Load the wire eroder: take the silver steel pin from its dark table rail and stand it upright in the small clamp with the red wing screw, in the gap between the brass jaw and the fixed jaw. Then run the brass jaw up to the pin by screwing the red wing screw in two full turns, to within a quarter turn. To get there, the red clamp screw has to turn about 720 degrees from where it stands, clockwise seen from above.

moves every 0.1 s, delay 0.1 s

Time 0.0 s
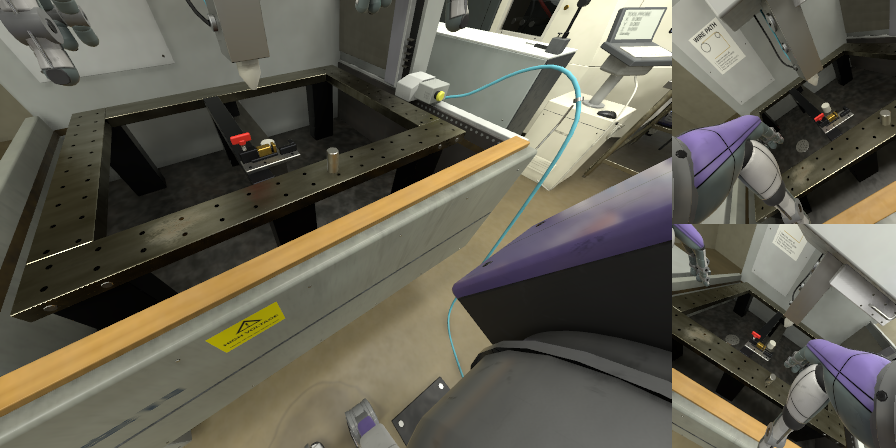C550 R517505317500600500447500585096t515488623i521606624m504606625r487607622e599479275 L449509298500600500553500415096t515512623i521394624m504394625r487393622e406489235

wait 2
Ri501500500r500489501
Ri502500500m501500500r500458494
Rm502500500r502437467
Rm502500500r503451448
Ri501500500r502480459
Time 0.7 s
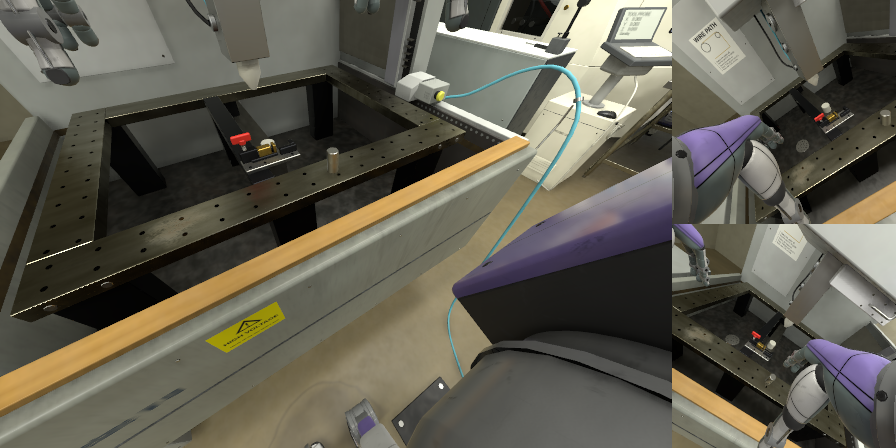C550 R517505317500600500447500585096t515488623i523605624m505606625r488560612e599479274 L449509298500600500553500415096t515512623i521394624m504394625r487393622e406489235

Rr501497481
Rr500499494
Rr500501495
Rr500501496
R498501498498500502500
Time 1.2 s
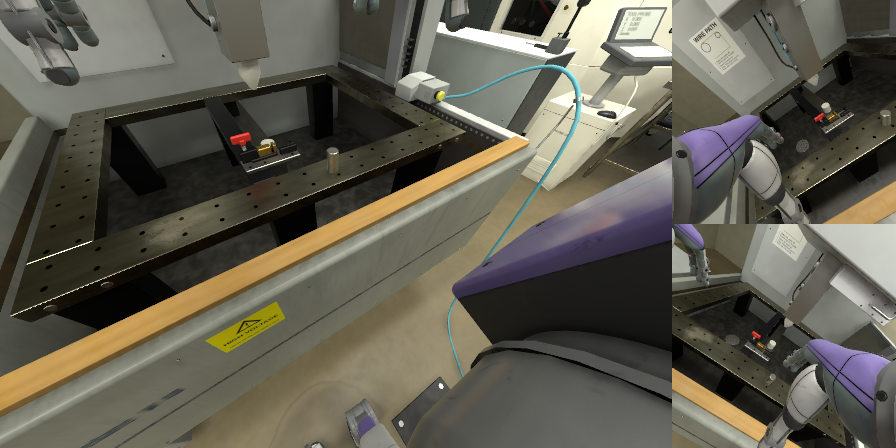C550 R517505317500600500447500585096t515488623i524605624m506606625r490539568e599479274 L449509298500600500553500415096t515512623i521394624m504394625r487393622e406489235

R495502496495501506500
R491502493491501511500
R487501490487502515500e505509504
R484500488483503518500e506511505
R482497485479504521500e508515507
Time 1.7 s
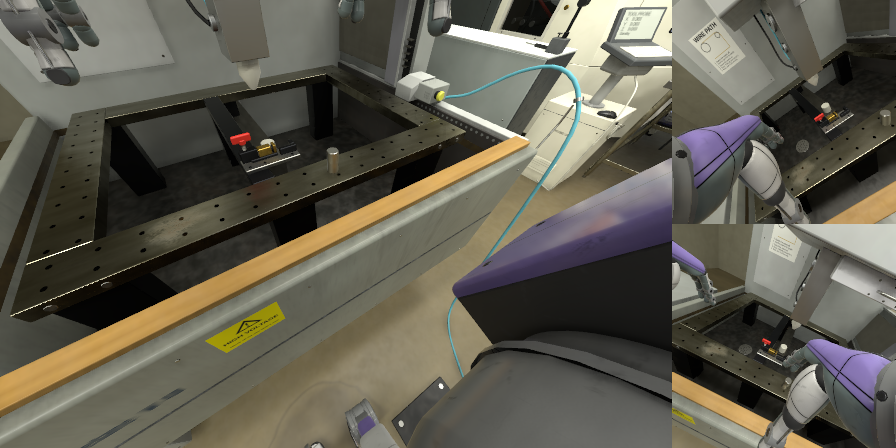C550 R513506313486598488449503586096t515488623i524605624m506606625r490540566e601482276 L449509298500600500553500415096t515512623i521394624m504394625r487393622e406489235

R480492483475504525500e509520510
R479486482470505528500e510523511
R479479483465506530500e510526512
R482471485459507532500e508529514
R486463489453506533500e508533515
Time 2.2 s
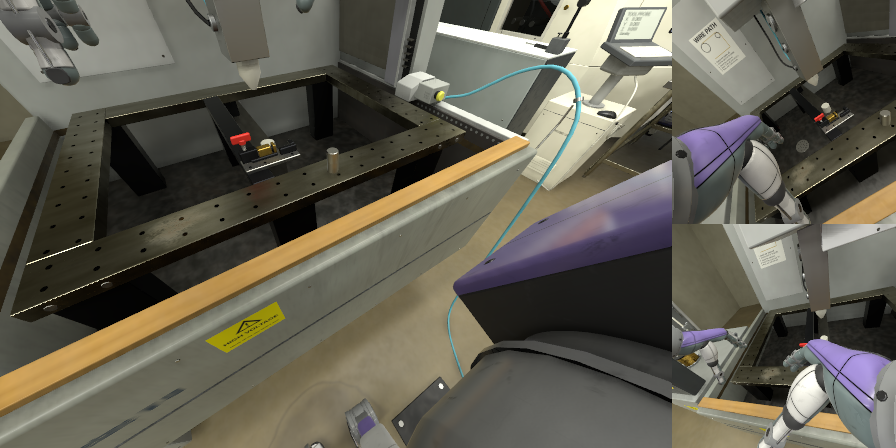C550 R499497302440559446450526583096t515488623i524605624m506606625r490540566e605492281 L449509298500600500553500415096t515512623i521394624m504394625r487393622e406489235

R492455497448505533500e507535515
R499451508441504532500e505538516
R507451520436502531500e503542517
R514455533431499530500e500543517
R519464547427496529500
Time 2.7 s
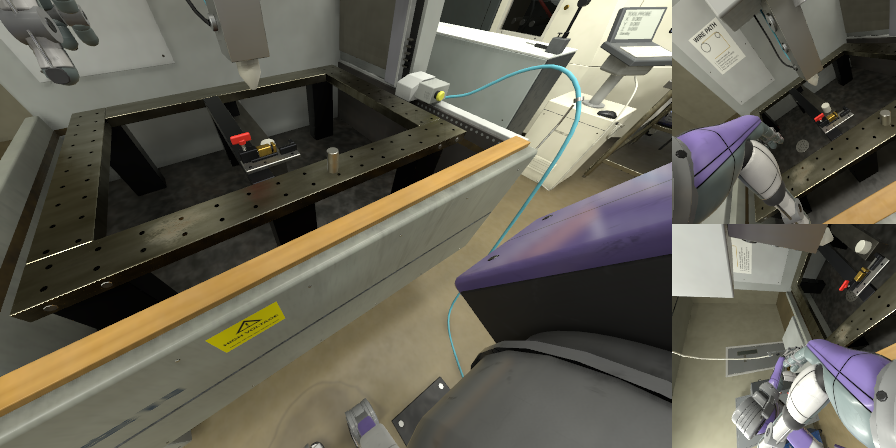C550 R497472303428466440434558547096t515488623i524605624m506606625r490540566e608510289 L449509298500600500553500415096t515512623i521394624m504394625r487393622e406489235

R521478559423491527500
R518496567421486525500
R512515571419481523500
R502535569418478521500
R491554569417479518500
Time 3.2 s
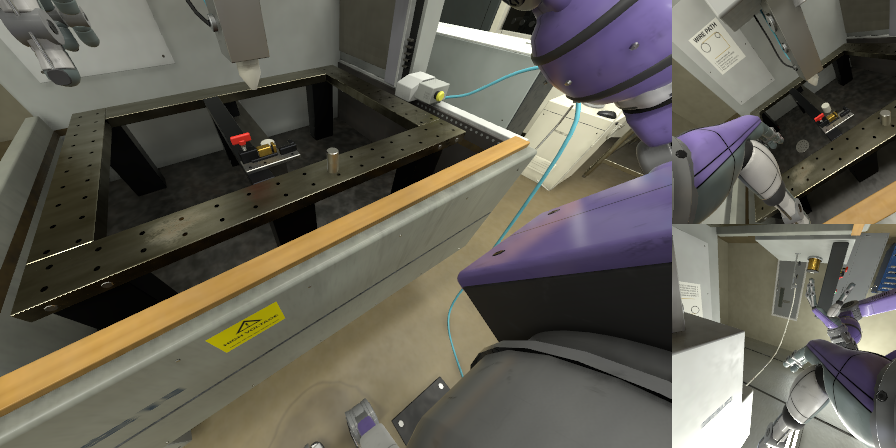C550 R507462337462414533411524461096t515488623i524605624m506606625r490540566e604532297 L449509298500600500553500415096t515512623i521394624m504394625r487393622e406489235

R483565565424486512500
R481565556435494505500e479520515
R483566547441500502500e482508514
R486565537444504502500e484503513
R488565527446506502500e483502513
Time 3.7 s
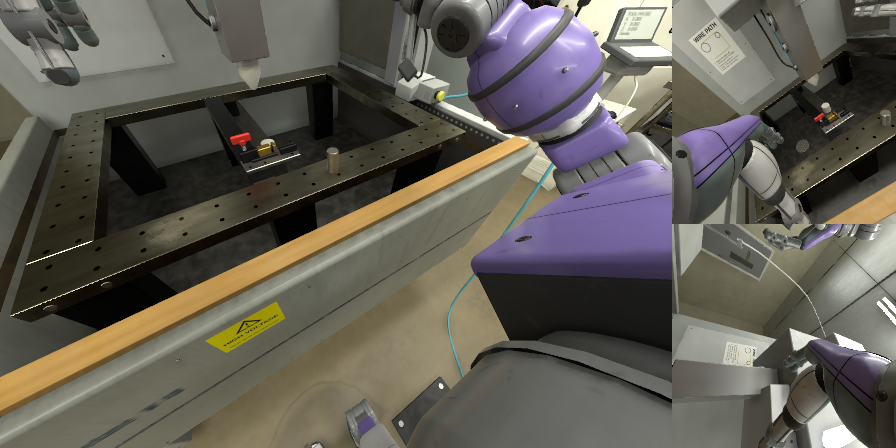C550 R499501373461507592423443472096t515488623i524605624m506606625r490540566e594547304 L449509298500600500553500415096t515512623i521394624m504394625r487393622e406489235

R490561518450508502500e483500513
R492558510453511501500e483498513
R494553503457513501500e483497513
R496547498460515500500e483496512
R499542494464516499500e484496511
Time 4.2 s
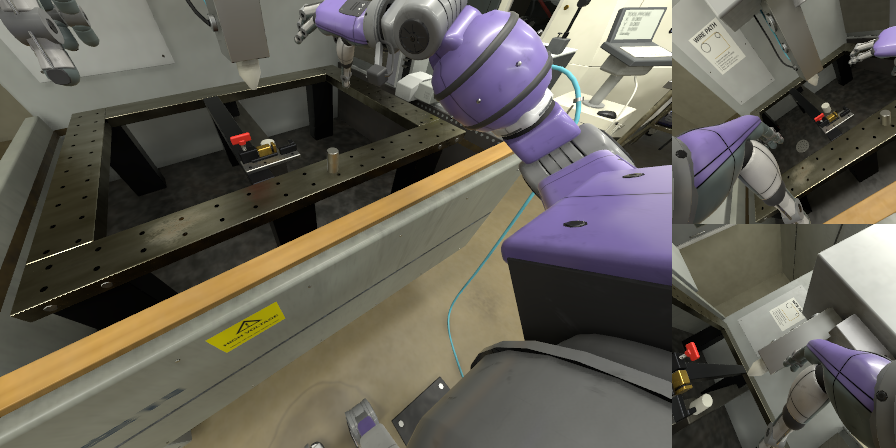C550 R495533378474575561427443538096t515488623i524605624m506606625r490540566e585547311 L449509298500600500553500415096t515512623i521394624m504394625r487393622e406489235

R501535491468517498500e484492511
R503532490472518496500e486494510
R504525489476518496500e486493509
R505519490481516496500e488494507
R505514490484515496500e489494506
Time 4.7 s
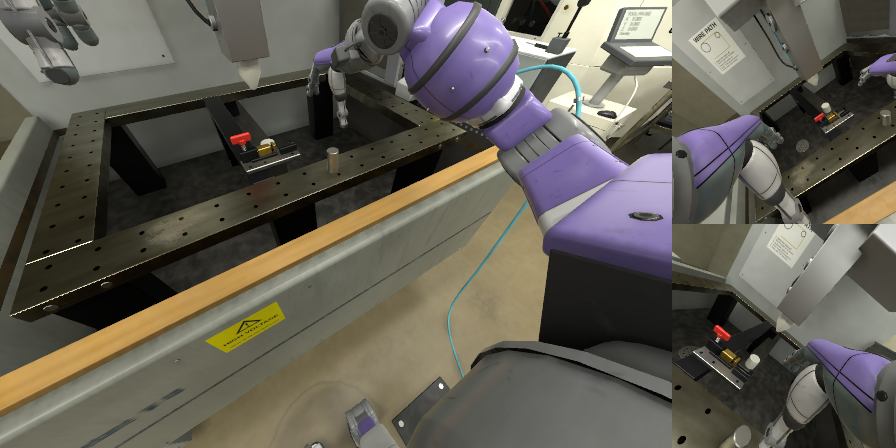C550 R497551372490597521444477580096t515488623i524605624m506606625r490540566e578544316 L449509298500600500553500415096t515512623i521394624m504394625r487393622e406489235

R505512491487513496500e490495506
R505509493490512496500e492495505
R504507494492509496500e494496504
R503503495494507497500
R503503497497504498500
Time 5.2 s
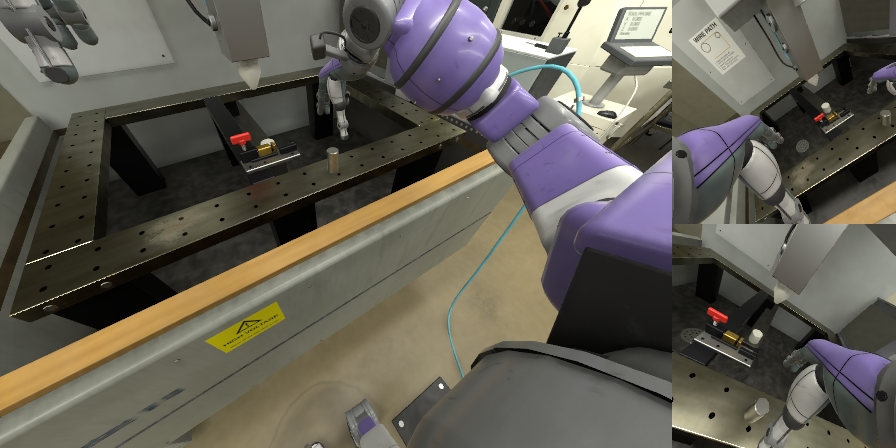C550 R500556367498600503461496592096t515488623i524605624m506606625r490540566e573541319 L449509298500600500553500415096t515512623i521394624m504394625r487393622e406489235

R502501499499502499500
hold
hold
R499501501i500498501
R498507502t500506501i500491501m500494500
R497515503t500511501i500486501m500488500
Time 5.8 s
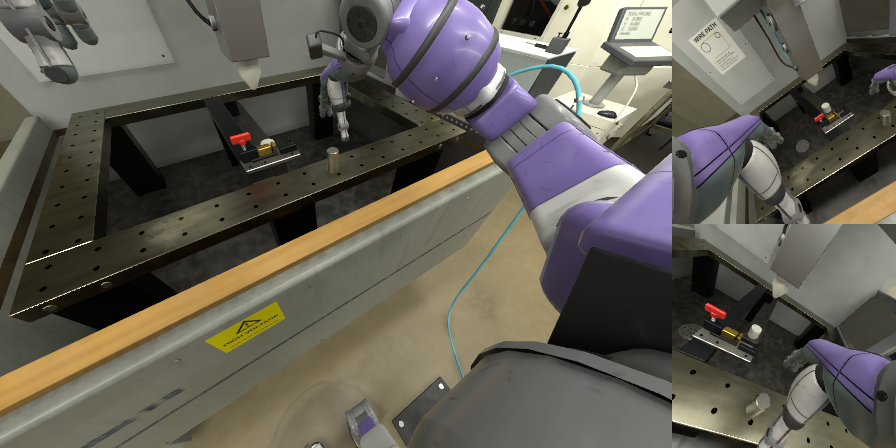C550 R500557366500600500465500594096t515488623i524605624m506606625r490540566e572541319 L449509298500600500553500415096t515512623i521394624m504394625r487393622e406489235

R496523504t500511501i500488500m500488500
R496525504500500501500t500512500i500490500m500488500
R497524503t500512500i500489500m500488500
R499522502t500512500i500489500m500488500
R500522501500501500500t500507500i500500499
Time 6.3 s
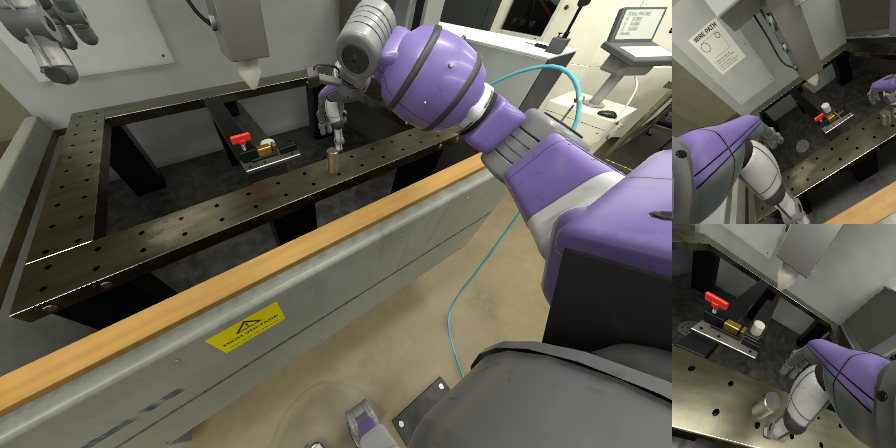C550 R499567368500600500465500594066t515505624i524585626m506588625r490540566e573545318 L449509298500600500553500415096t515512623i521394624m504394625r487393622e406489235

R500522500t500505500i500499500m500498500
R499517500t499500500i500497500m500498500
R500513500t500505500i500492500m500495500
R500508500t500504500i500495500
Rt500504500i500495500m500495500
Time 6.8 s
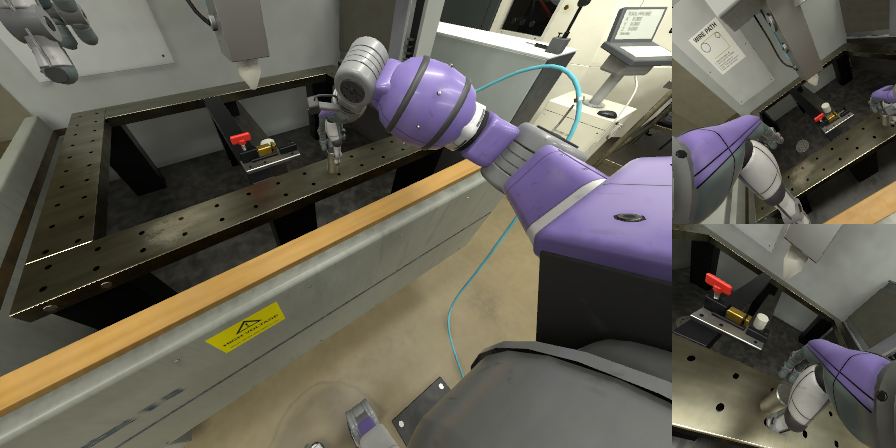C550 R498577368500600500465500594050t515513624i524578625m506579625r490540566e574549316 L449509298500600500553500415096t515512623i521394624m504394625r487393622e406489235

R500501500t500504500i500496500m500495500
Rt500504500i500495500m500495500
Rt500504500i500495500m500495500
Rt500504500i500495500m500495500
Rt500505500i500495500m500495500
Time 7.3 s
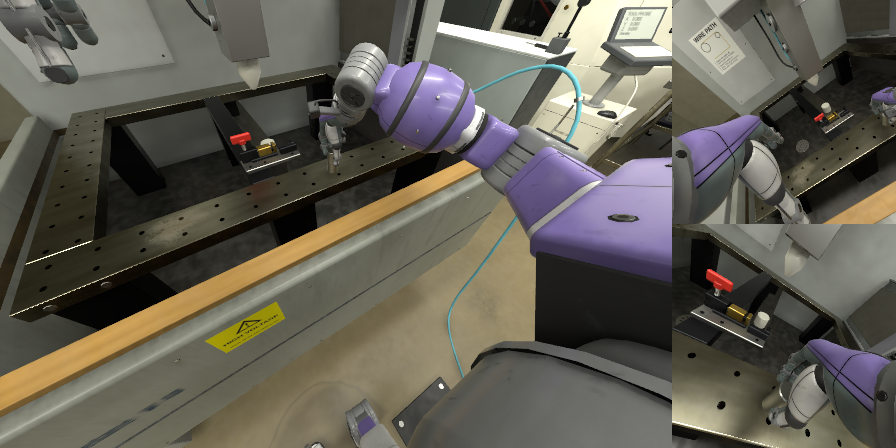C550 R498578368500600500465500594035t515520624i524570625m506571625r490540566e574549316 L449509298500600500553500415096t515512623i521394624m504394625r487393622e406489235

Rt500505500i500495500m500495500
Rt500505500i500495500m500495500
Rt500505500i500495500m500500499
Rt500505499i500497499m500497499
Rt501513497i499495498m500493497r500500498
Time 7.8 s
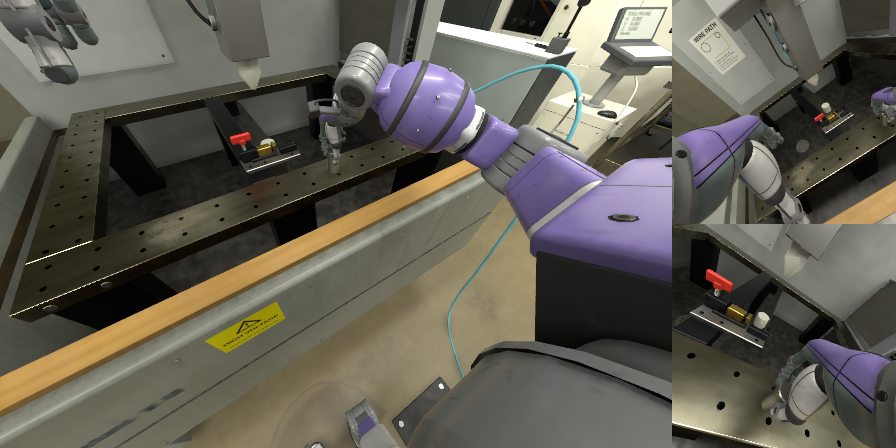C550 R499578368500600500465500594024t515526625i524564626m506566626r490540566e574549316 L449509298500600500553500415096t515512623i521394624m504394625r487393622e406489235

Rt501514496i499494497m500492497r500500497
Rr500500497
Rt501514496i499492498m500491497r500500497
Rr500500497
Rr500500497
hold
